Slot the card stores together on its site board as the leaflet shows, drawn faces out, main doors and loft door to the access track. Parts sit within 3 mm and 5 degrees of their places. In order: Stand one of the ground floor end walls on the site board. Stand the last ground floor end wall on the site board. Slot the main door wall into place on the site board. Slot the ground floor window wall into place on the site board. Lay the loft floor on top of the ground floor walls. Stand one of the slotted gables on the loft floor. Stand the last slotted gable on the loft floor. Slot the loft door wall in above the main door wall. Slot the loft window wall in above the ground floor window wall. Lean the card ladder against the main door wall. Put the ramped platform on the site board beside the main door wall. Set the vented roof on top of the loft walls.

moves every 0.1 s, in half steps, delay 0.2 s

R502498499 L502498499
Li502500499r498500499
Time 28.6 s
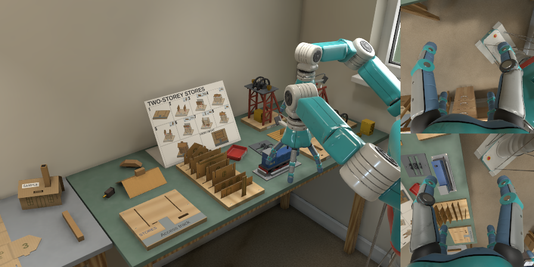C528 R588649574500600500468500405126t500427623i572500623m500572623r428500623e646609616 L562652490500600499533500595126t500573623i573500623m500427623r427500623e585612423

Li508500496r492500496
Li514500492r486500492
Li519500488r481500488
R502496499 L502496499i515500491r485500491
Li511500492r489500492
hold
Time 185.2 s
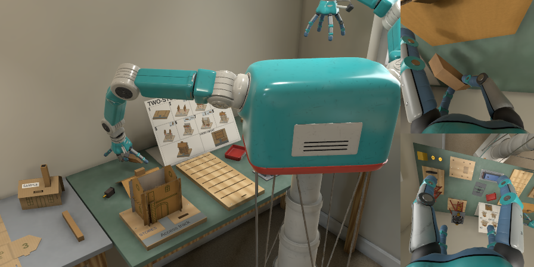C528 R618594638500600500400500497126t500427623i572500623m500572623r428500623e675574607 L416715604510597524467526409024t500496617i597500608m500458624r403500608e437606552

L535426468502586497500
L541434473502588497500
L550446479502586497500
L562462485501586496500
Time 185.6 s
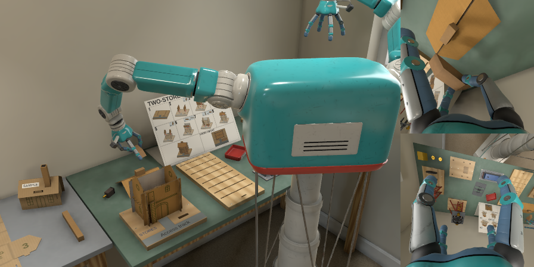C528 R618594638500600500400500497126t500427623i572500623m500572623r428500623e675574607 L424697596525596514417529452024t500496618i597500608m500458624r403500608e437597543

L572474492501586496500
L581486496498586496500
L586494500498584496500
L588498501498584496500
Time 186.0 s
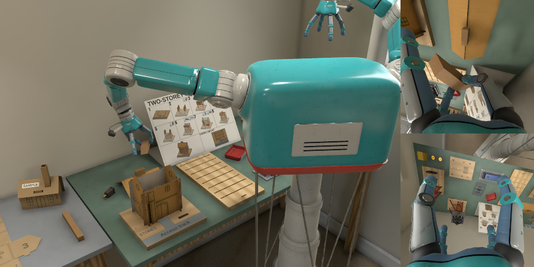C528 R618594638500600500400500497126t500427623i572500623m500572623r428500623e675574607 L436689593531595496406532512024t500496618i597500608m500458624r403500608e437593541

L590498501498584496500e504510540
L590498501497584498500
L592498502497586498500
L589502502497584498500
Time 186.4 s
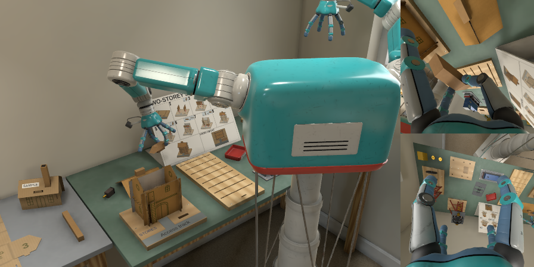C528 R618594638500600500400500497126t500427623i572500623m500572623r428500623e675574607 L452688593526594478427534559024t500496618i597500608m500458624r403500608e438595547

L587504506497582498500
L588508511498584499500
L588510514497584500500e537534590
L587514516496584502500e546536597
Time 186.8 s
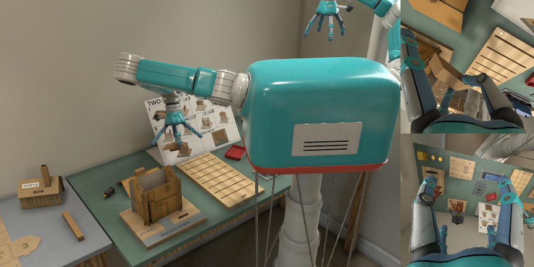C528 R618594638500600500400500497126t500427623i572500623m500572623r428500623e675574607 L473689593506593463483537591024t500496618i597500608m500458624r403500608e440600560

L585516519496586502500e558534598
L585516519497586500500e565538591
L585516519497584500500e574538585
L586516517499582502500e579534579
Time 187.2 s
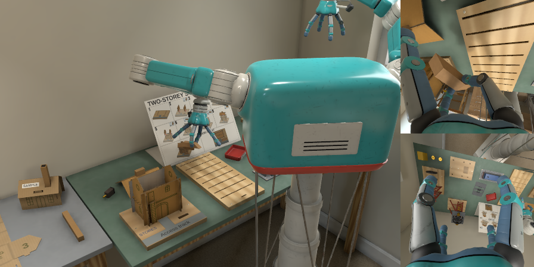C528 R618594638500600500400500497126t500427623i572500623m500572623r428500623e675574607 L491692598482592465540540582024t500496618i597500608m500458624r403500608e450607580

L584516516498584503500e587528574
L584516516499584504500
L582514516500582503500
L573514515500576503500
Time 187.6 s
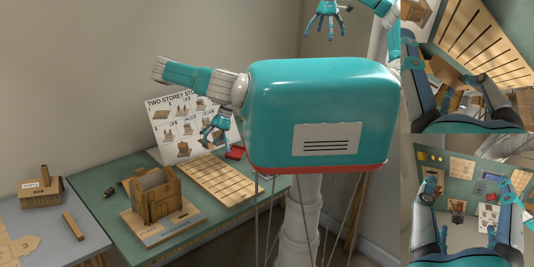C528 R619594638500600500400500497126t500427623i572500623m500572623r428500623e675574607 L509696602462591481580542542024t500496618i597500608m500458624r403500608e467615597

L562512513500564503500
L547508509500546503500
L531506505500530500500
L513500502500516500500
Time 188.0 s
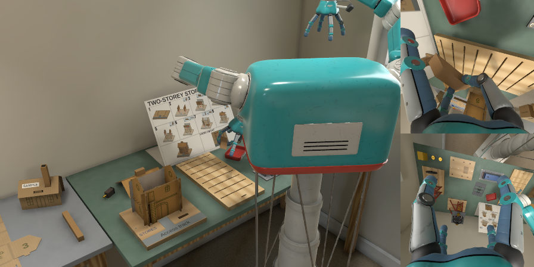C528 R619594638500600500400500497126t500427623i572500623m500572623r428500623e675574607 L525700607456590504589545494024t500496618i597500608m500458624r403500608e485619607

L503498500
hold
hold
hold
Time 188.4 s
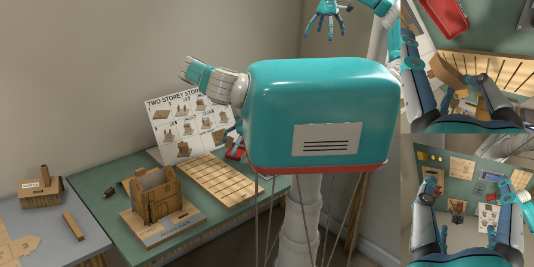C528 R618594638500600500400500497126t500427623i572500623m500572623r428500623e675574607 L529701608456589510587545480024t500496618i597500608m500458624r403500608e489619609

hold
B497500505
B493500514
B488500525
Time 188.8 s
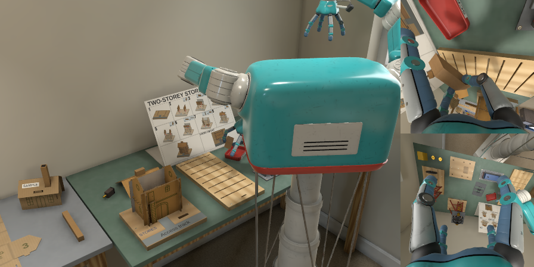C528 R618594638500600500400500497126t500427623i572500623m500572623r428500623e675574607 L529701608456589510587545481024t500496618i597500608m500458624r403500608e489619609

L499496494 B482500536
R498496493 B477501546
R498496496 L498496496 B472502555
B469503566
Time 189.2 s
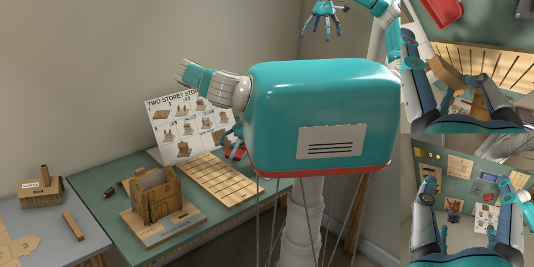C528 R613594635500600500400500491126t500427623i572500623m500572623r428500623e671574607 L526701600456589508588545486024t500496618i597500608m500458624r403500608e485619598

R500498497 B466503579
L500498497 B462504591
R499498499 B460505600
R497498500500498500500 L499498498 B458505607
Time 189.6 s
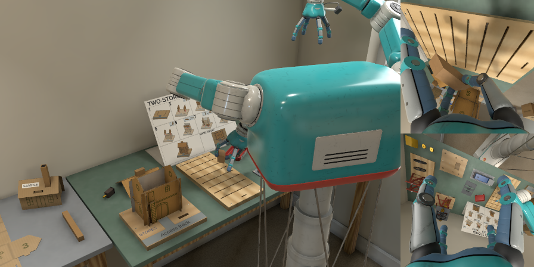C528 R603594627500600500402500480126t500427623i572500623m500572623r428500623e662574605 L520701581455589503589545496024t500496618i597500608m500458624r403500608e480619571

B457507609
B456509609
B456511608
B457513606
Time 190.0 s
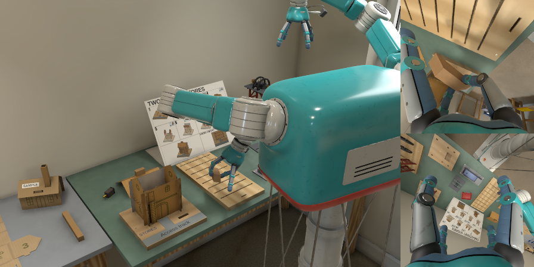C528 R585594612500600500409500459126t500427623i572500623m500572623r428500623e647574604 L514701550455589493588545515024t500496618i597500608m500458624r403500608e476619531

L500498500 B459515601
B461517597
B465519591
B469521584
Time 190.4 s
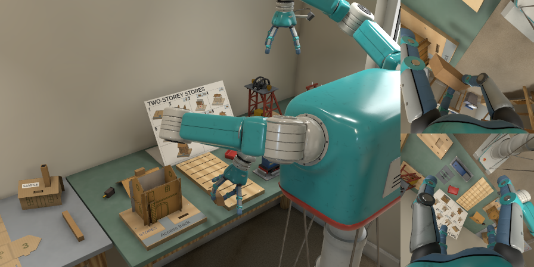C528 R567594591500600500422500438126t500427623i572500623m500572623r428500623e631574600 L514701514459589482581545536024t500496618i597500608m500458624r403500608e481619491

B474523576
B480524567
R500498502 L500498502 B486526558
B493527547
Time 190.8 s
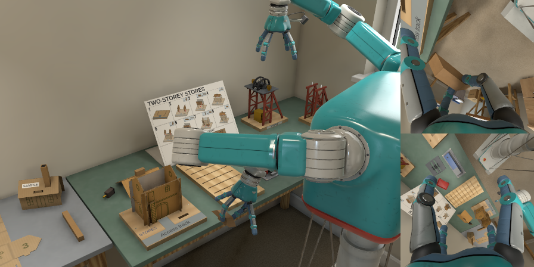C528 R560594576500600500433500426126t500427623i572500623m500572623r428500623e622574595 L520701490462589476575545549024t500496618i597500608m500458624r403500608e491619462

R500498502500502500500
R500498500
L496500502
hold
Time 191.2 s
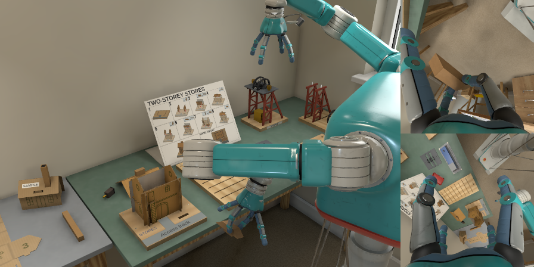C528 R554594568500600500440500420126t500427623i572500623m500572623r428500623e613574593 L523700479464589472569545556024t500496618i597500608m500458624r403500608e497619448

R510496498
hold
hold
R500498502
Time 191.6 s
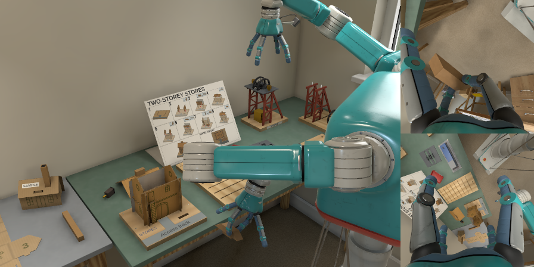C528 R553594567500600500441500419126t500427623i572500623m500572623r428500623e612574593 L523701478465589471568545557024t500496618i597500608m500458624r403500608e497619446

hold
L504496498
L500498500500502500500 B500500500
L486506511500518500500
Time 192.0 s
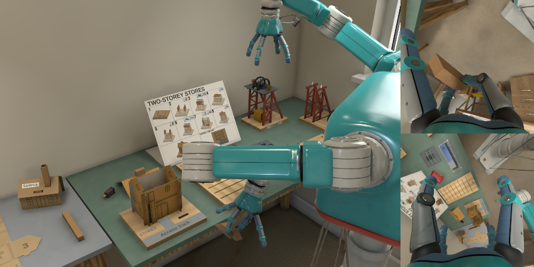C528 R553594568500600500441500419126t500427623i572500623m500572623r428500623e612574593 L522701479465589471569545557024t500496618i597500608m500458624r403500608e497619447

L471514521502538500500
L453522540502560498500
R500500504 L438528552502576498500
L430520557502582498500
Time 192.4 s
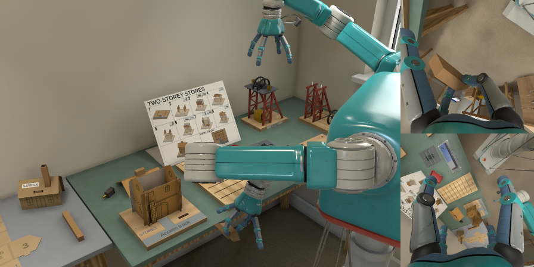C528 R554594566500600500441500419126t500427623i572500623m500572623r428500623e612574593 L520702480462589477576545548024t500496618i597500608m500458624r403500608e498619446

L430510555502584498500
R502496496 L426506555502586496500
L424506557502586496500e493468484
L426512557500586496500e498474498
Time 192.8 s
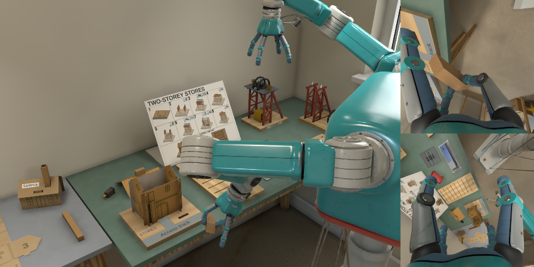C528 R553594568500600500441500419126t500427623i572500623m500572623r428500623e613574593 L507707492457590499590543505024t500496618i597500608m500458624r403500608e496614445

R500498498 L430520555500584496500e503484512
L440526549500574496500
R502496498 L448526546500562498500
L464524538502538500500e511520534
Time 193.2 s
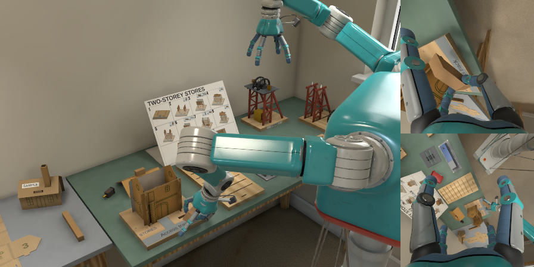C528 R553594568500600500441500419126t500427623i572500623m500572623r428500623e612574593 L489711506469592525573540445024t500496618i597500608m500458624r403500608e495609444

L479516529502516500500e507528514
L493512512
L498504504500502500500
hold
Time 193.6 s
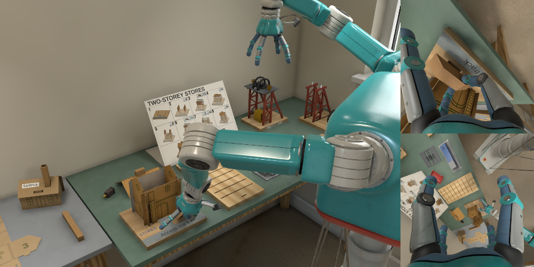C528 R553594568500600500441500419126t500427623i572500623m500572623r428500623e612574593 L480717514479592533554539425024t500496618i597500608m500458624r403500608e497611450

hold
hold
hold
L496502504
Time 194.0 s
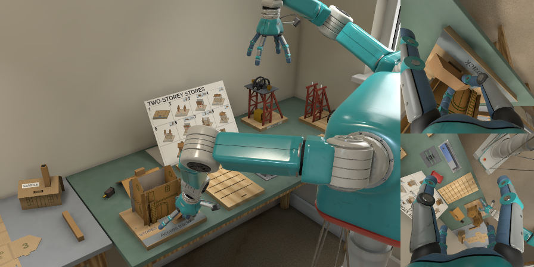C528 R553594568500600500441500419126t500427623i572500623m500572623r428500623e612574593 L480718515479592533553539425024t500496618i597500608m500458624r403500608e498613451

L490506510
L492506510
L498504506
L500504502
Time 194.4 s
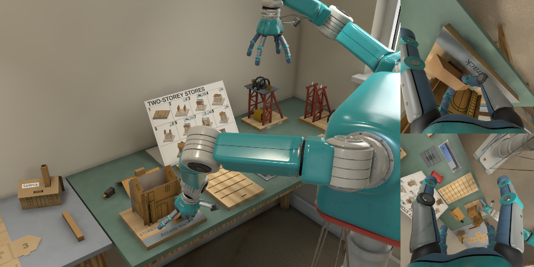C528 R553594568500600500441500419126t500427623i572500623m500572623r428500623e612574593 L479719516479592533553539425024t500496618i597500608m500458624r403500608e498614452

hold
hold
L502498500
hold
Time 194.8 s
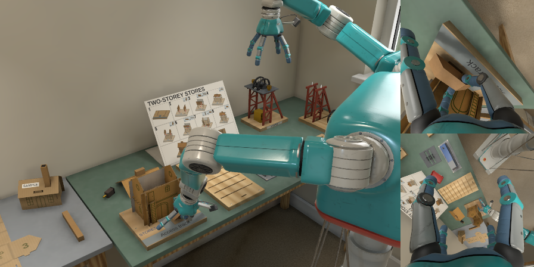C528 R553594568500600500441500419126t500427623i572500623m500572623r428500623e612574593 L478720517479592533553539425024t500496618i597500608m500458624r403500608e499615453

hold
hold
L502500498
L502502498
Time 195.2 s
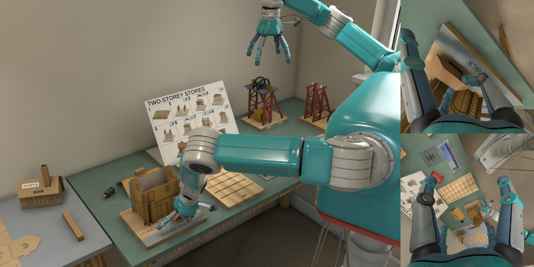C528 R553594568500600500441500419126t500427623i572500623m500572623r428500623e612574593 L478720517479592533553539425024t500496618i597500608m500458624r403500608e499615453

L502504498498500500500
L502502498
L498500500490500494500e504510504
L496496504481500487500
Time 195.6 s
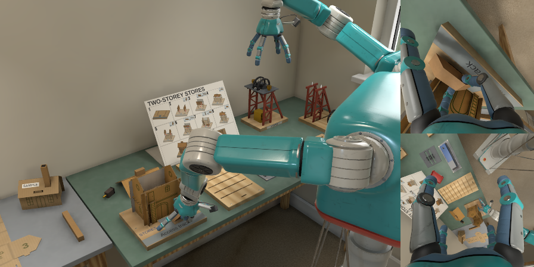C528 R553594568500600500441500419126t500427623i572500623m500572623r428500623e612574593 L478721517479592533553539425024t500496618i597500608m500458624r403500608e499616453

L496496506475500483500
L498498506475500483500
L500500506479500485500
L500504504488500489500
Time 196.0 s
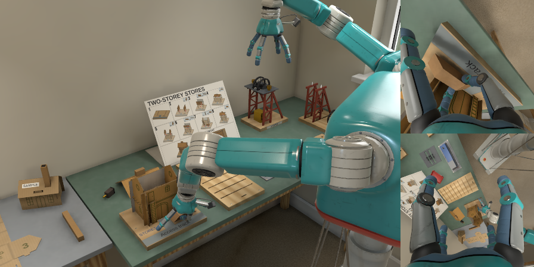C528 R553594568500600500441500419126t500427623i572500623m500572623r428500623e612574593 L478722517487597521556525421024t500496618i597500608m500459624r403500608e501620455

L500504502
L500500500498500500500
L502496498500500500500
hold
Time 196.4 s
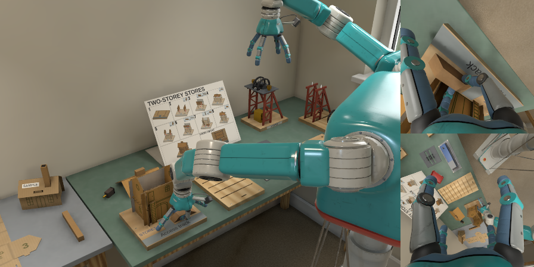C528 R553594568500600500441500419126t500427623i572500623m500572623r428500623e612574593 L478723518495599511558512419024t500496618i597500608m500459623r403500608e504626459

L500498500
hold
hold
hold
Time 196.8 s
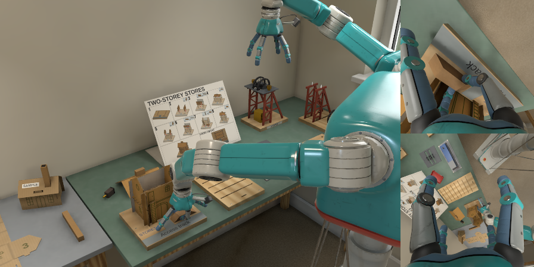C528 R553594568500600500441500419126t500427623i572500623m500572623r428500623e612574593 L478723518496599511558511419024t500496618i597500608m500459623r403500608e504626459

L500498498500500502500t500505503m500496500r498500498
Lt500508505m500493500
Lt500511506m500490500
Lt500504503m500493500
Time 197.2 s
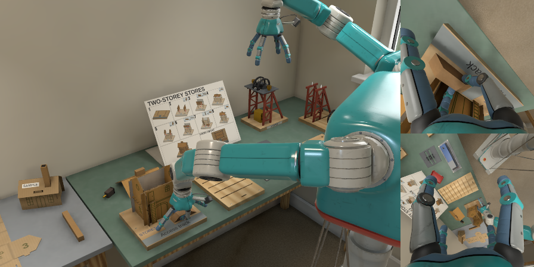C528 R553594568500600500441500419126t500427623i572500623m500572623r428500623e612574593 L478723518495599511558512419024t500496618i597500608m500459623r403500608e504625459

Lt500500501
L502498500t500496498m500497499
Lt500494496m500500499
Lt500495496m500502499
